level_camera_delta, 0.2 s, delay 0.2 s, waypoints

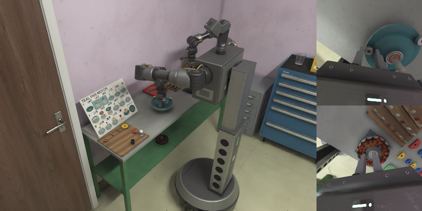R 286 937 1962, 0 100 -1, -18 1 98, 19. L 15 1049 1609, 0 100 0, 9 0 100, 30. Base. Camera 1121, 0 55 84, 100 0 0

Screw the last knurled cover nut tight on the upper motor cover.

R500500500501501500500 L500500500500401500500 B500500500
